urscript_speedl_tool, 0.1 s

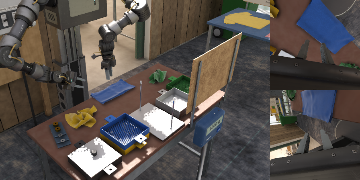R -322 941 1495, 61 55 56, -21 80 -56, 32. L -151 893 1505, 3 100 -1, 30 0 95, 33. Base. Camera 1049, 0 55 83, 100 -1 0

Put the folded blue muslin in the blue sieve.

speedl(in_tool([-0.009, -0.001, -0.009, 0.36, 0.25, 0.49]), a=5) # right
rq_move(180) # right
speedl(in_tool([-0.002, -0.088, -0.020, -0.04, 0.00, 0.39]), a=5) # left
rq_move(172) # left
set_base([0.000, 0.000, 0.00])
